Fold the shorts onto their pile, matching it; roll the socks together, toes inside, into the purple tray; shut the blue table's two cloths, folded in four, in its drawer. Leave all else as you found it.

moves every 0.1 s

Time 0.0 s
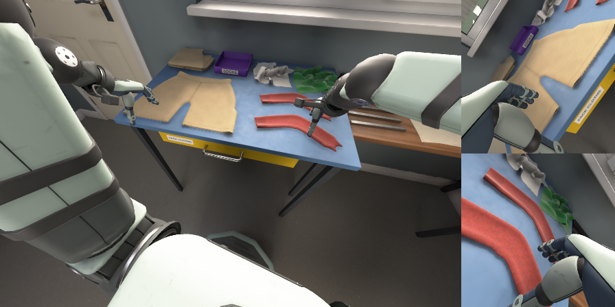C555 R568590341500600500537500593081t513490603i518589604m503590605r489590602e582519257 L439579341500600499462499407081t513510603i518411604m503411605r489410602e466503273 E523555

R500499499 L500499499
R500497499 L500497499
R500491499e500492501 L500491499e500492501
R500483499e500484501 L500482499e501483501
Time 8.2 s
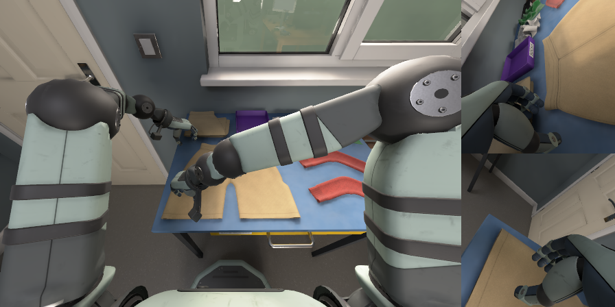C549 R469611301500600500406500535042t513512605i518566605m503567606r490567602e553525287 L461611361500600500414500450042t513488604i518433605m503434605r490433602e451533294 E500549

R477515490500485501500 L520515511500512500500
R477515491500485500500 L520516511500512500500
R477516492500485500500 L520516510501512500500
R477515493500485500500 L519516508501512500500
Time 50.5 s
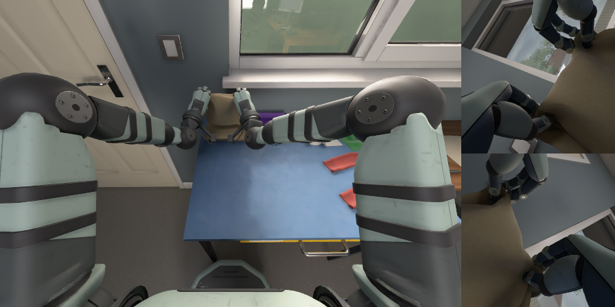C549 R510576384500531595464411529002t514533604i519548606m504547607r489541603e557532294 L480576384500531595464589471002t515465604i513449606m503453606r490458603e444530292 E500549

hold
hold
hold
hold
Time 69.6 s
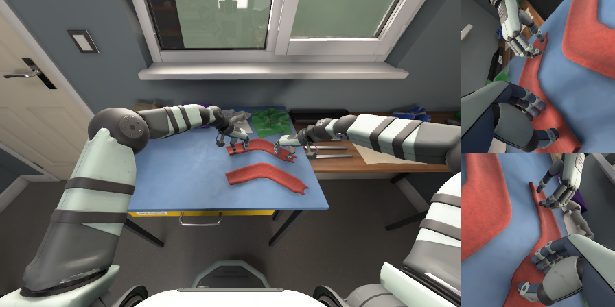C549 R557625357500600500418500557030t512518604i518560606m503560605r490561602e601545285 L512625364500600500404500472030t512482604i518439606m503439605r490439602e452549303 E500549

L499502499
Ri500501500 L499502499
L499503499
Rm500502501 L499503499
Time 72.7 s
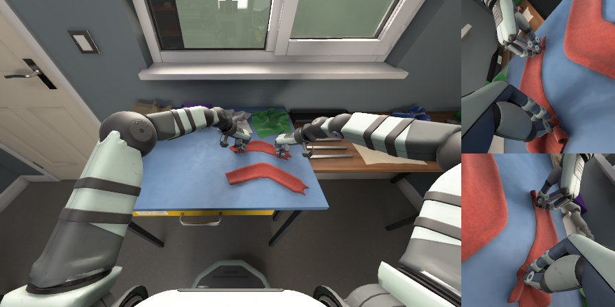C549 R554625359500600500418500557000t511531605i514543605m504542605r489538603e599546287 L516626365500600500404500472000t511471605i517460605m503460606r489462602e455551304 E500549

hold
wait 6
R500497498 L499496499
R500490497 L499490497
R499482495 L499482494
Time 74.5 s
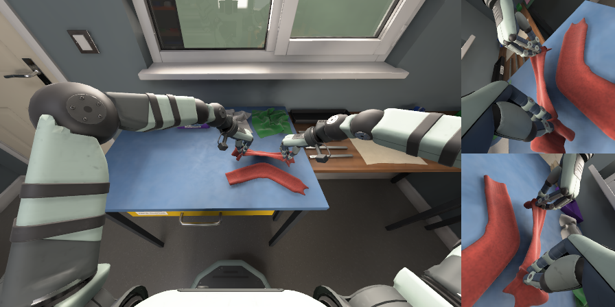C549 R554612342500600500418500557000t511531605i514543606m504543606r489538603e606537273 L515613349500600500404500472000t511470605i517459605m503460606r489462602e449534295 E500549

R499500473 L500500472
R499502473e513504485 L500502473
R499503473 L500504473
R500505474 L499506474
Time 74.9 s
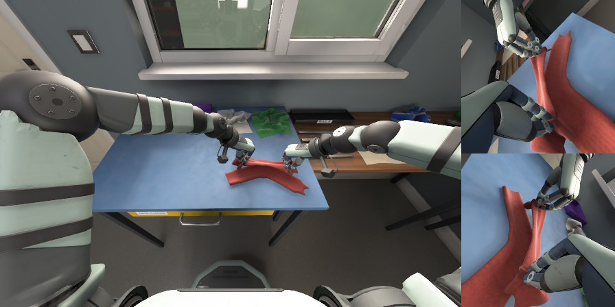C549 R554613333500600500418500557000t511531605i514543606m504543606r489538603e612538265 L516614339500600500404500472000t511470605i517459605m503460606r489462602e446529291 E500549

R500507476 L499508476
R499511481 L499511482
R499516486 L499515486
R499516491 L499517491e499509507
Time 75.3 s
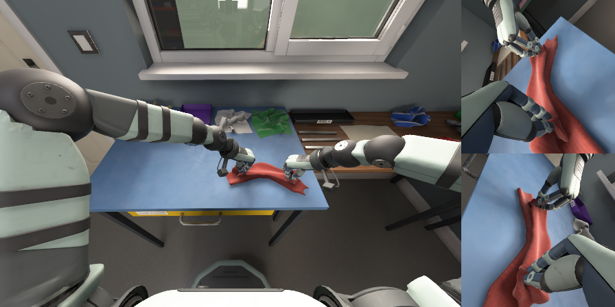C549 R555619325500600500418500557000t511531605i514543606m504543606r489538603e615541262 L516620331500600500404500472000t511470605i517459605m503460606r489462602e446529291 E500549

R499514494 L499514494
R499508496 L499508497
hold
hold
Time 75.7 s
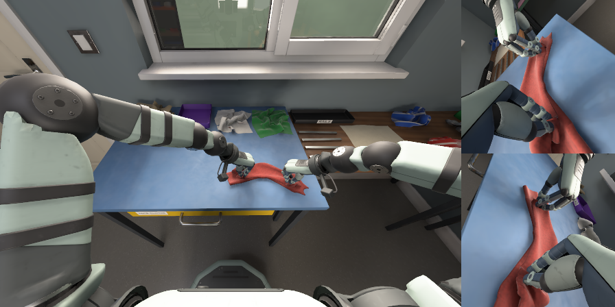C549 R555622323500600500418500557000t511531605i514543606m504543606r489538603e616542262 L516623330500600500404500472000t511470605i517459605m503460606r489462602e445531292 E500549

hold
R499501498 L499501498
R499503496 L499503496
R499504495 L499504494
R499503495 L499504494
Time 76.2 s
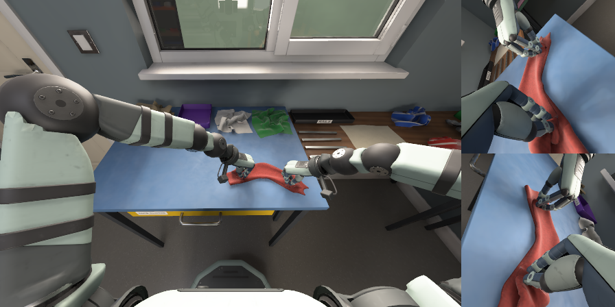C549 R555623322500600500418500557000t511531605i514543606m504543606r489538603e616543262 L516624329500600500404500472000t511470605i517459605m503460606r489462602e446531293 E500549

hold
R500500498
hold
hold
R500499498t504524490r500501500
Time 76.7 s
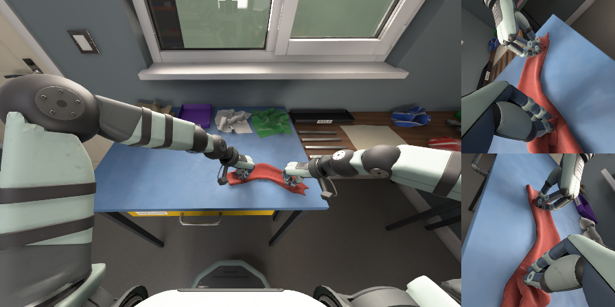C549 R555623322500600500418500557000t511531605i514543606m504543606r489538603e617543262 L516625328500600500404500472000t511470605i517459605m503460606r489462602e446531293 E500549

R501499498t503515494i503494497m500500498r499507501 L497499499t503485494i500505497m500500498r499494501
R501500498t502497498i502507500m499512500r498517501 L496499498t502501498i501489501m500490500r499484501
R501500497t501484499i502518499m500517500r500520500 L496500498t501514499i501479500m500480501r500478500
R501499497t500481500i501518500m500514500r501518499 L497500498t501517500i500480500m501478500r501481499
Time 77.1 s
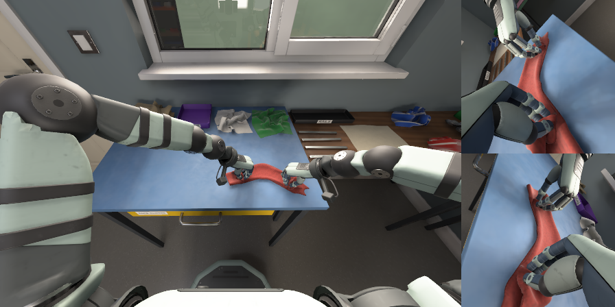C549 R556624321500600500418500557010t513529604i517550605m503553605r488552603e617543261 L515625328500600500404500472010t513472604i518450606m503450606r489447603e445531292 E500549

R502499498i501514500m500511500 L497500498i500486500m501486500r501490499
R502499498t500494500i501506500r501506499 L496499498t500506500m500494499r500495499
R501499497 L496499499i500498500r500498500
R501499497 L497499499
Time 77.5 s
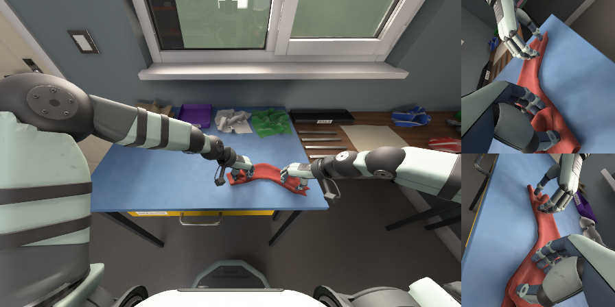C549 R557623321500600500418500557036t512515604i518564605m503563605r490563602e618544260 L513625328500600500404500472037t513485604i518436605m503436605r489437602e444530292 E500549

R501499497 L497499498
R501499498 L496499498t500499500
R501500497 L496499498
R502500497 L497500499
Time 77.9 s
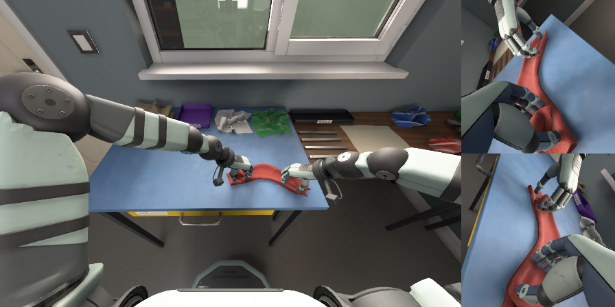C549 R557624320500600500418500557036t512515604i518564605m503564605r490564602e619544259 L512625327500600500404500472036t513485604i518436605m503436605r489436602e443530292 E500549

L497500499
hold
R500499499
hold
hold
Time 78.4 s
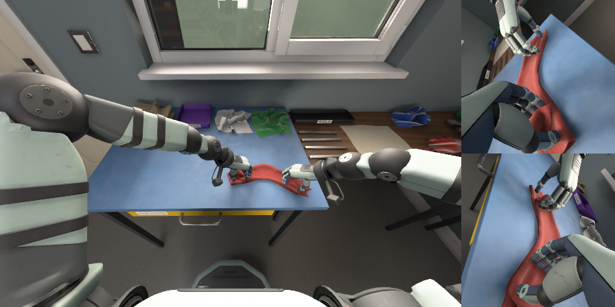C549 R558624320500600500418500557036t512515604i518564605m503564605r490564602e619545258 L512625327500600500404500472036t513485604i518436605m503436605r489436602e443530292 E500549

R499494499 L498494498
R500489498 L498489498
R501486497502500503500 L497485499
R503486496504500506500e514518482 L496484499
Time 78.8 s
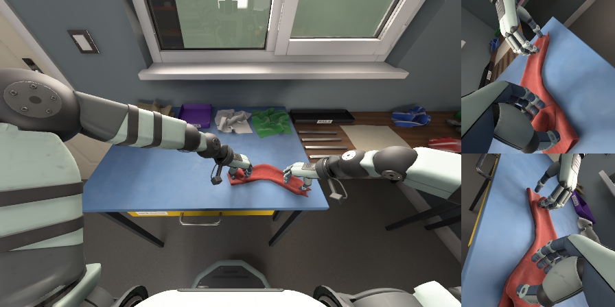C549 R558620319499600501418498557036t512515604i518564605m503564605r490564602e620545255 L511621327500600500404500472036t513485604i518436605m503436605r489436602e442528290 E500549

R507488495507500510500e521537474 L496485498
R510491495508500512500e526560469 L496487498
R512494493508500512500e521583472 L496490498
R513495493508500511500e510591478 L496492498500500499500
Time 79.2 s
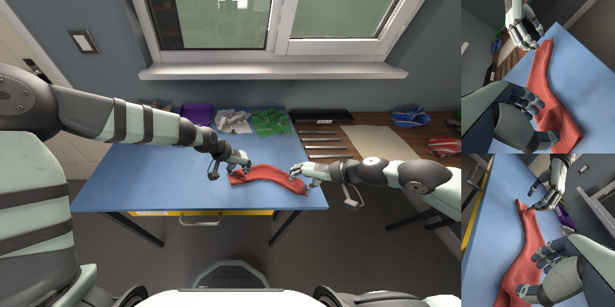C549 R562616318483598512420479556037t512515604i518564605m503564605r490564602e629569244 L510616327500600500404500472036t513485604i518436605m503436605r489436602e439525287 E500549

R512497493507500510500e499576482 L496495498
R511498493505500508500e494553486 L496497498
R508500494503500504500
L498499499
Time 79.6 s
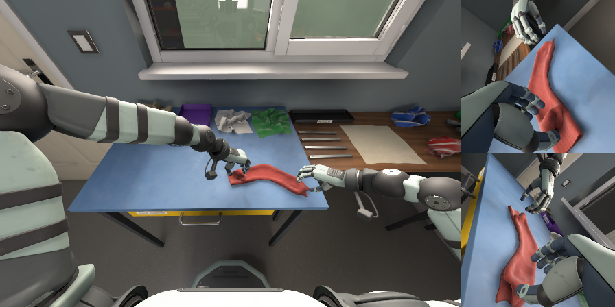C549 R567615316472594519423466554037t512515604i518564605m503564605r490564602e628594237 L509615326501600500404501472036t513485604i518436605m503436605r489436602e438525286 E500549

R500499499
hold
hold
L502501500499500502500
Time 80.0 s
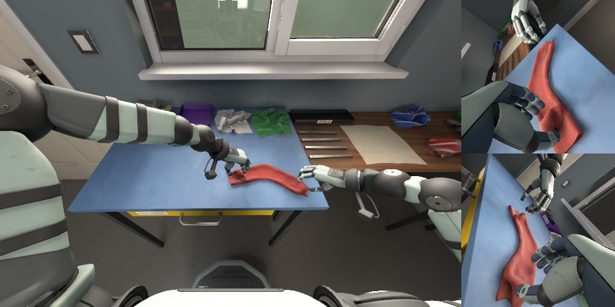C549 R567615316472594520423466554037t512515604i518564605m503564605r490564602e628594237 L509615326501600500404501472036t513485604i518436605m503436605r489436602e438525286 E500549

L505502500499500505500
L508504502498500508500
L510507503497499511500
L510510503497499512500
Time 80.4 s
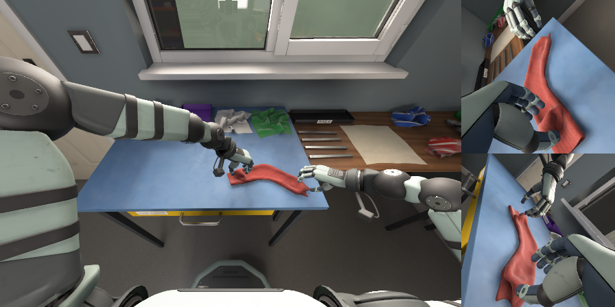C549 R567615316472594520423466554037t512515604i518564605m503564605r490564602e628594237 L512617328490599497405489472036t513485604i518436605m503436605r489436602e447524287 E500549

L507512501497500511500
L504513500497500509500
L502513499498500506500
L498510499499500504500
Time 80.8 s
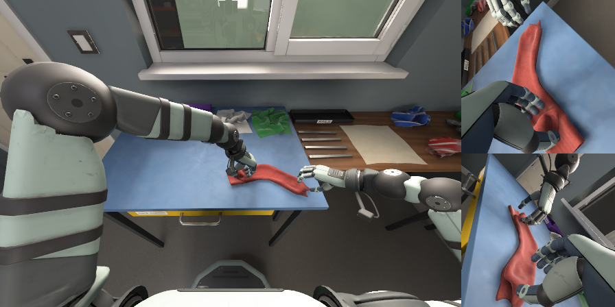C549 R567615316472594519423466554037t512515604i518564605m503564605r490564602e628594237 L513622328477597493407475473036t513485604i518436605m503436605r489436602e456527289 E500549

L495505498
L490501497
L485499495
L482499495
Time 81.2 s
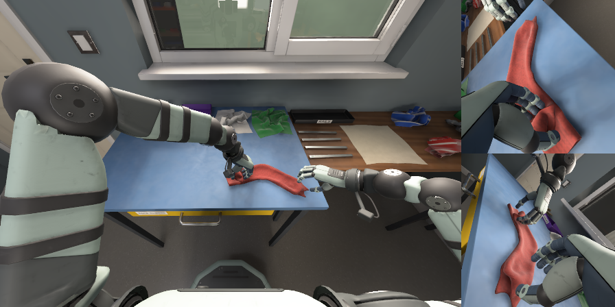C549 R567615316472594520423466554037t512515604i518564605m503564605r490564602e628594237 L510623327475597492407474473036t513485604i518436605m503436605r489436602e455526289 E500549

L483500495
L484500495
L485499495
L485499495
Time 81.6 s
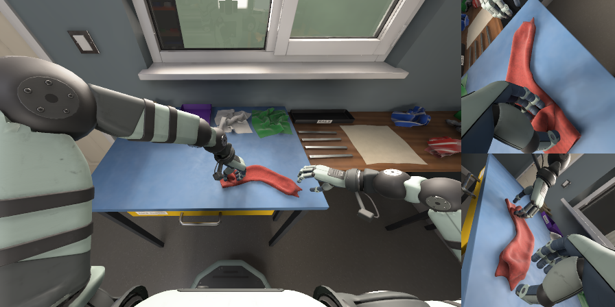C549 R567615316472594519423466554037t512515604i518564605m503564605r490564602e628594237 L504623325475597492407474473036t513485604i518436605m503436605r489436602e451524287 E500549

L484500495
L484500496
L485499496
L487499496
